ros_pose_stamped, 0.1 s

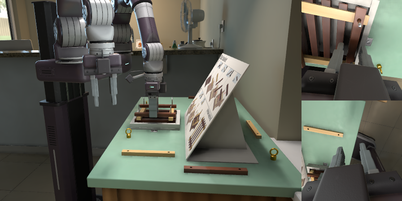R 304 -400 173, 1 0 -100, -82 -57 -1, 36. L 342 -115 59, -1 1 -100, 22 -98 -1, 36. Base. Camera 647 -975 338, -34 91 -25, 94 34 -2
right_pose: {position: {x: 0.3038, y: -0.3995, z: 0.1732}, orientation: {x: -0.887, y: 0.461, z: -0.002, w: 0.002}}
right_gripper: {position: 0.0361}
left_pose: {position: {x: 0.3419, y: -0.1147, z: 0.0587}, orientation: {x: -0.994, y: -0.110, z: 0.003, w: 0.004}}
left_gripper: {position: 0.0358}
base: {forward: 0.0000, left: 0.0000, turn_left: 0.000}

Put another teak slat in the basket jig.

right_pose: {position: {x: 0.3236, y: -0.3987, z: 0.1681}, orientation: {x: -0.908, y: 0.418, z: -0.004, w: -0.001}}
left_pose: {position: {x: 0.3426, y: -0.1146, z: 0.0809}, orientation: {x: -0.994, y: -0.110, z: 0.003, w: 0.004}}
base: {forward: 0.0001, left: 0.0000, turn_left: 0.000}
